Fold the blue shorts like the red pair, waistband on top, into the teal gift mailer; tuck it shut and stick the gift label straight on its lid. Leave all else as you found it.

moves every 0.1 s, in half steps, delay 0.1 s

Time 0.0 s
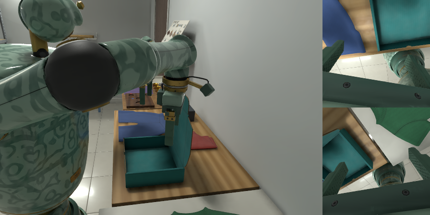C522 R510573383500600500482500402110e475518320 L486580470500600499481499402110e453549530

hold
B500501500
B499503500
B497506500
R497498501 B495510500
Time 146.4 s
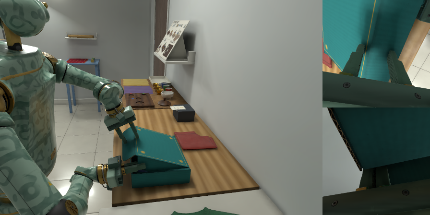C522 R490619410597482517482497598003e447602334 L474611435540591507410540484042e442579502

R498500499
hold
R498500499500500500505
R496500498
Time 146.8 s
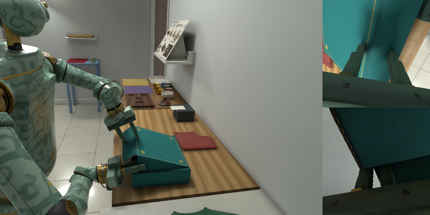C522 R490619410597483518481497598013e447602333 L474611435540591507410540484042e442579502

R493500497
R488498497
R484500496
R478500495
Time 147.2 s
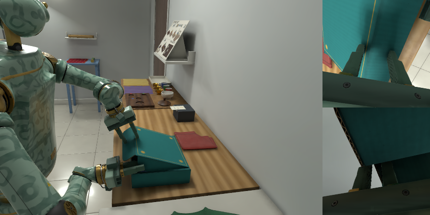C522 R489619409597483518481497598018e446602333 L474611435540591507410540484042e442579502

R474502494
R471502492
R473500493
R477500493
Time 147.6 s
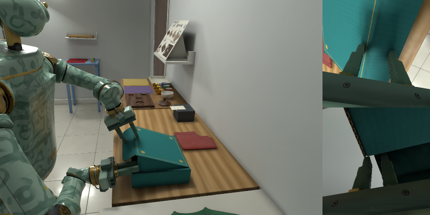C522 R484620408597483518481497598018e444604331 L474611436540591507410540484042e442579502

R484500491
R490500487
R495498481
R498496473e500488478
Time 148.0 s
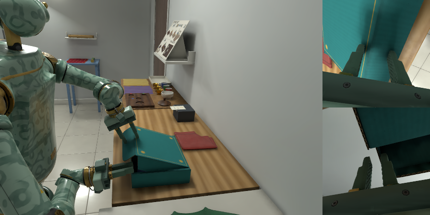C522 R480620406597483518481497598018e442604329 L474611436540591507410541484042e442579502

R498496467e502486475
R500494468e498486473
R501496472e496488477
R501496481
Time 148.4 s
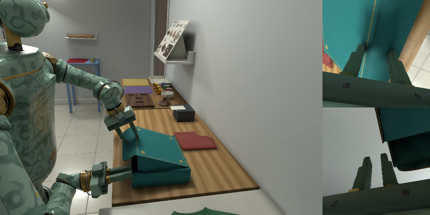C522 R480619399597483518481497598018e441602324 L474611436540591507410541484042e442579502

R501498487
hold
hold
hold
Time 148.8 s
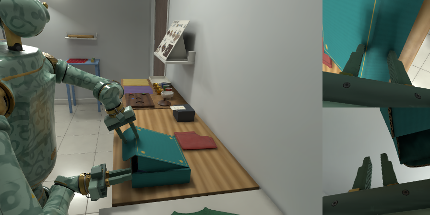C522 R480619396597483518481497598018e441600321 L474611436540591507410541484042e442579502

hold
hold
R499500502
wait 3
R503498493501500503503
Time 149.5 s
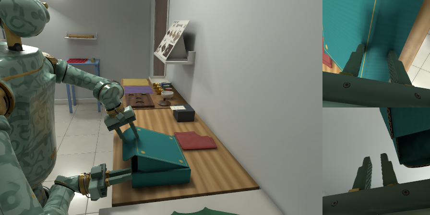C522 R480619397597483518481497598018e441600321 L474611436540591507410541484042e442579502

R507496483500500504504
R513496473500500506500
R516496466497500507500
R520494463498500510500
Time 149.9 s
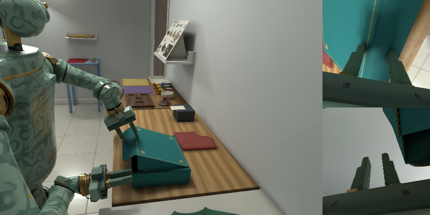C522 R482618393597486518481496598022e441597318 L474611436540591507410541484042e442579502

R523492460497502512503
R521494465497500514500
R520494473498500514503
R523498481498500516500e509464482
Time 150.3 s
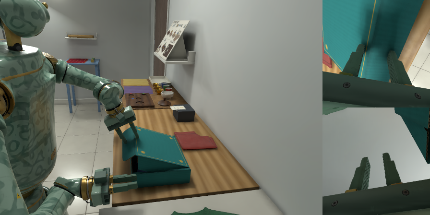C522 R486617385598495519481497598025e441589310 L474611436540591507410541484042e442579502

R524498488495500517500
R525496493495500517500
R526498494496500520505
R529498497495500522500
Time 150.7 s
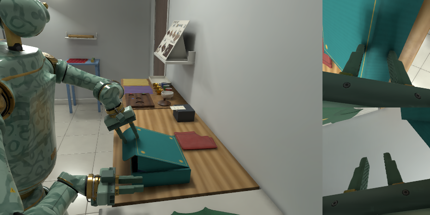C522 R491617382598506519482497598028e443582306 L474611436540591507410541484042e442579502

R531498498495500524500
R533498498494500526500
R535498499496500526505
R535498499496500524500
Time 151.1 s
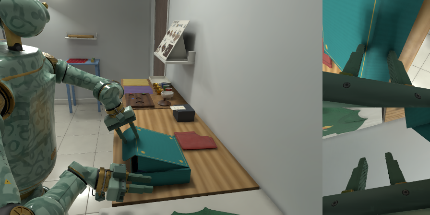C522 R497617382596523518482498598033e445575305 L474611436540591507410541484042e442579502

R534496501495500524500
R533496503495500524500
R531496504495500524506
R531496508495500524500
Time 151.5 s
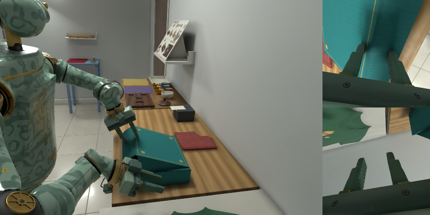C522 R506616382589543517482498598038e448569305 L474611435540591507410541484042e442579502

R530494510495500524504e525468517
R531492513495500522500e528466522
R532492517495500524503
R533492520496500526500
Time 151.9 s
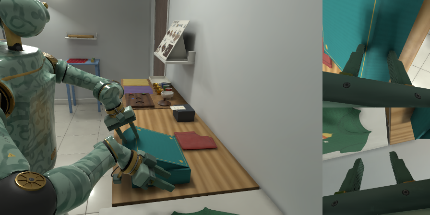C522 R512615384581557515482499598048e453562308 L474611435540591507410541484042e442579502

R531490524496500524504
R531490526495500522500
R530490527495500522503
R526490530495500522500
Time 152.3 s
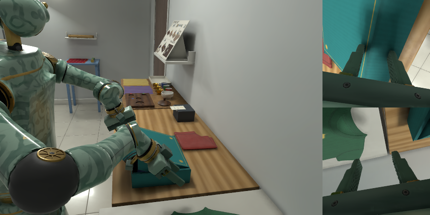C522 R520613389568572513482499598055e460557316 L474611435540591507410541484042e442579502

R526490532495500522504
R524490531497500518500
R524492531498500516503
R519494532497500514500
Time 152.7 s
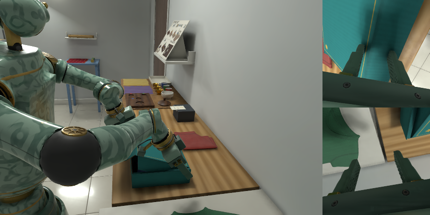C522 R526612396556582511482499598062e466552325 L474611435540591507410541484042e442579502

R517496533497500512500
R513498536499500508500
R512500539500500506504
R510502545498500506500
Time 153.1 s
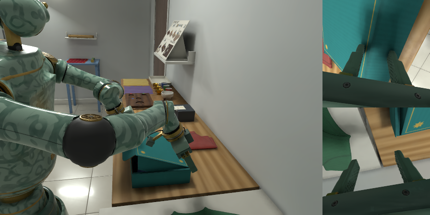C522 R530611403548587509482499598065e470551336 L474611435540591507410541484042e442579502

R509504551498500506500
R508506559500500506500
R507508561500500506504
R505508562498500504500
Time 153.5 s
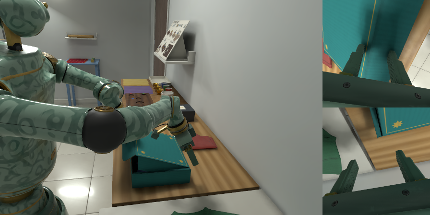C522 R533612415543590508482500598069e473552348 L474611435540591507410541484042e442579502

R504508564498500504500
R502508564
R501508561499500502504
R501508556501500503500
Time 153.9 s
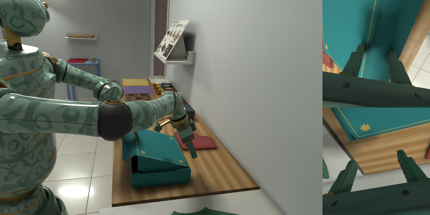C522 R534614429540592507482500598073e474554364 L474611436540591507410541484042e442579502

R502508553501500503500
R501506546499500502500
R500504537499500502503
R500502526
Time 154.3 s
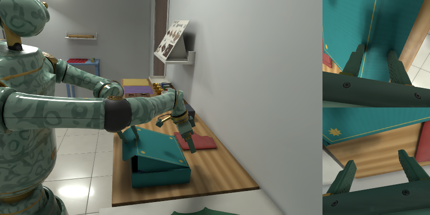C522 R534616439537593507482500598077e471557378 L474611436540591507410541484042e442579502

R499502517
hold
hold
hold
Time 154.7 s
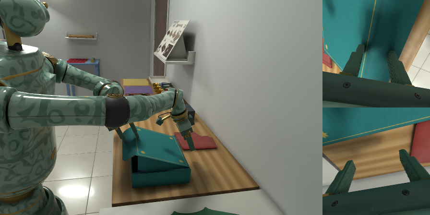C522 R534617445536593507482500598080e469558384 L474611436540591507410541484042e442579502

hold
R499502502
R499508502
R498514504
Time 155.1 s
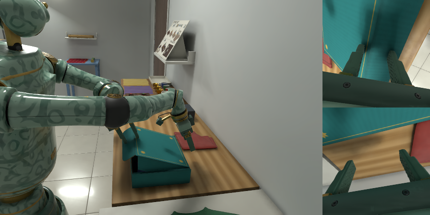C522 R534618445537593507482500598080e469558384 L474611436540591507410541484042e442579502

R498520506
R497524507
R495524507
R496522505
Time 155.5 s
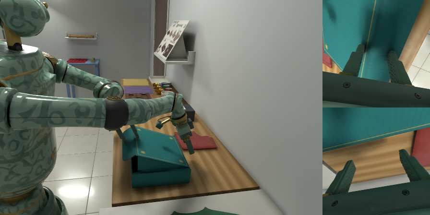C522 R534622446536593507482500598080e468560386 L474611436540591507410541484042e442579502

R498520504
R497518503
R497514503
R495514502
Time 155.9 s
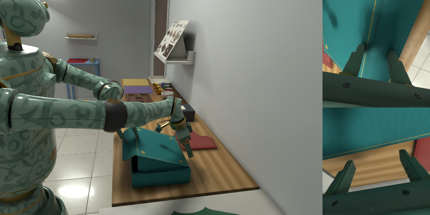C522 R533627447537593507482500598080e467563388 L474611436540591507410541484042e442579502

R495514502e499500502
R494514500
R494512500
R494510500
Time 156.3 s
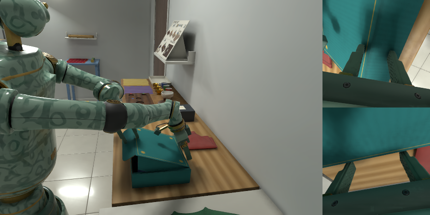C522 R532630447537593507482500598080e467564389 L474611436540591507410541484042e442579502

R496508500
R496506498
hold
R498502499
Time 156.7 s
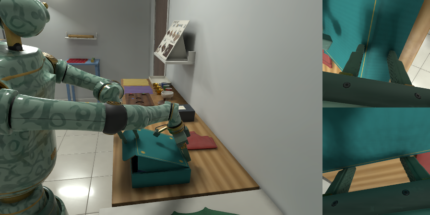C522 R531632447537593507482500598079e467565388 L474611436540591507410541484042e442579502

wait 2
R497500501500500500500 L500502500501500498500
L500502500502500496500
L500502500502500496500
L502502501500500496500
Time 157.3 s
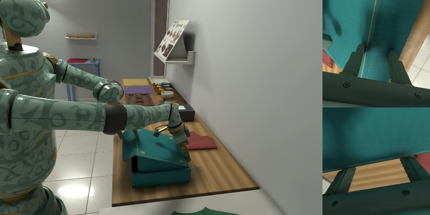C522 R531632447537593507482500598080e467565388 L474611436541591507410541484042e442580502

L502504501500500494500
L502504501502500494500
L502504501502500494500
L504504502500500494500
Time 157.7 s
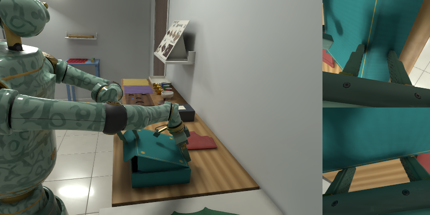C522 R531632447537593507482500598080e467565388 L474612436544589508412545484042e442581502

L504504502501500492500
L504504502501500492500
L504504502503500493500
L506504502503500493500
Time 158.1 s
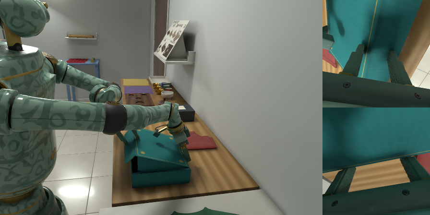C522 R531632447537593507482500598080e467565388 L475613436549587508414549484042e441582502

L506502502501500492500
L506502502501500492500e492516499
L506504502501500492500
L508504501501500492500
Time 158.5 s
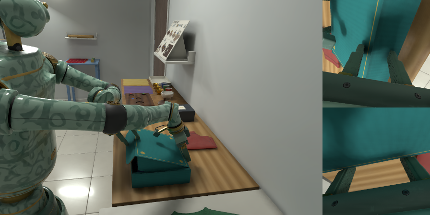C522 R531632447537593507482500598080e467565388 L476613436553584509417554485043e440584502

L507502503503500493500
L506502502503500493500
L507502503502500490500
L508502501502500490500
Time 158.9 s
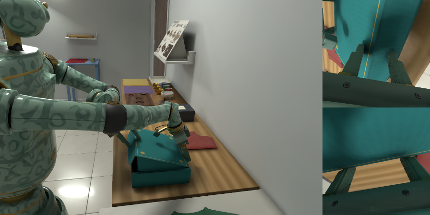C522 R531632447537593507482500598080e467565388 L477614436557582510420558486043e439586502

L508500501501500492500
L507500503501500492500
L507500503503498493500
L507502503503498493500
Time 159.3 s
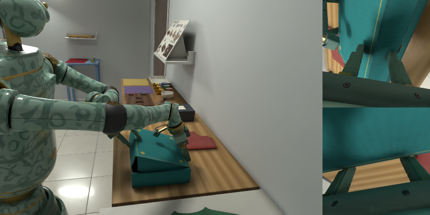C522 R531632447537593507482500598080e467565388 L478614436561579510422562486043e438587502

L508502501500500494500
L507500503500500494500
L507500503
L507500503502500494500
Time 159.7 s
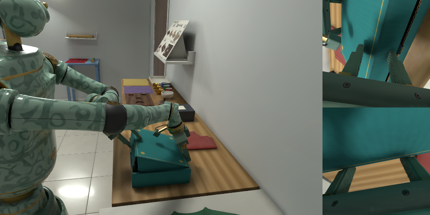C522 R531632447537593507482500598080e467565388 L478614436564576511425565486043e438588502

hold
hold
L506500502
L507500503
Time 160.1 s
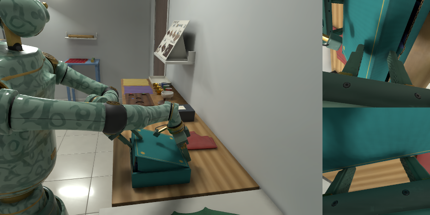C522 R531632447537593507482500598080e467565388 L479614436565575511426566487043e438588502

L507500503
L507500503
L507500503
L507500503
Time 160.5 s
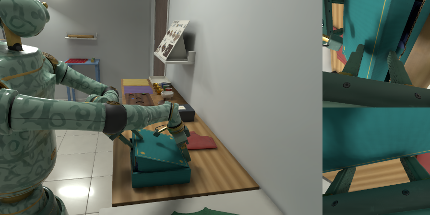C522 R531632447537593507482500598080e467565388 L480614437565575511426566487043e438588502

L506502502
L506504502500498500500
L504508502499498502500
L504510502498500504500
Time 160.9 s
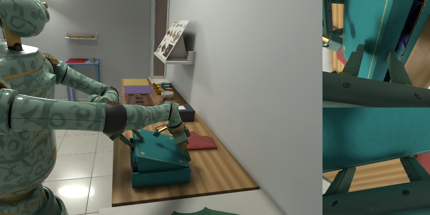C522 R531632447537593507482500598080e467565388 L480615437565575512426566487043e438588502

L502510501498500504500
L502510501500500504500
L504510502500500504500
L504510502498500504500
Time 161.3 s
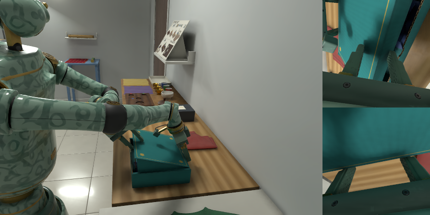C522 R531632447537593507482500598080e467565388 L480617437562578511423563486043e438588502

L502510501498500504500
L502510501500500504500
L504510502
L504508502499498502500
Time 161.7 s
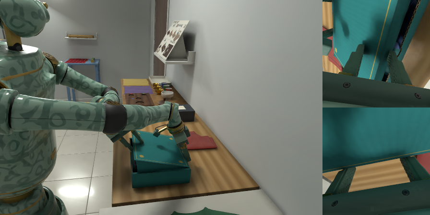C522 R531632447537593507482500598080e467565388 L480619437558580510421559486043e437588502

hold
L504504502500500500497
hold
L501502503500500500496
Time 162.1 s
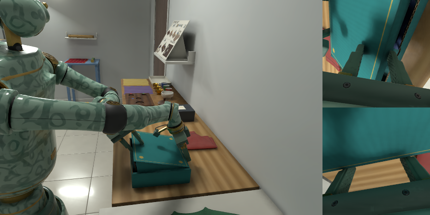C522 R531632447537593507482500598080e467565388 L480620437557581510420558485043e437589502

L501502503502500501509
hold
hold
hold
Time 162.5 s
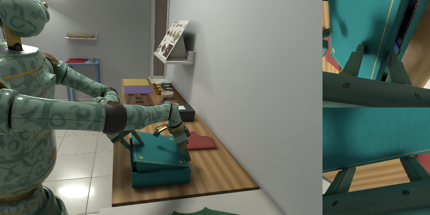C522 R531632447537593507482500598080e467565388 L480620437557581510420558486043e437589503

hold
L502500501498500504500
L501500503498500510500
L499500502498500516500
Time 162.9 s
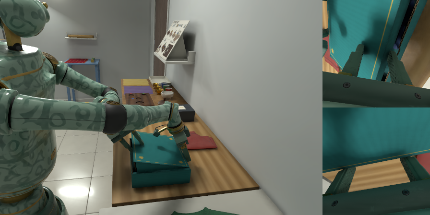C522 R531632447537593507482500598080e467565388 L480620437555583509419556485044e437589503

L499502502496498520503
L498502499496498524500
L496502498496500526505
L494502500495500528500
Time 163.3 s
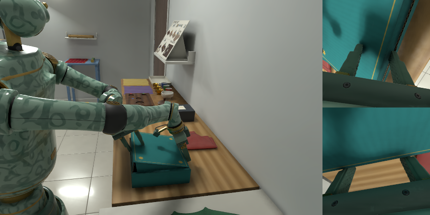C522 R531632447537593507482500598080e467565388 L479621437541591508411542484052e439586502

L490500498495500528506
L490500498495498528500
L490500498494500526504
L490502498494500526500
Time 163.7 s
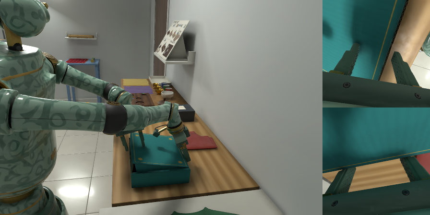C522 R531632447537593507482500598080e467565388 L477621436522598504404522483063e441583502

L490504498495500524500
L493506497496500520500
L494508498498500516500
L496508498497500512500
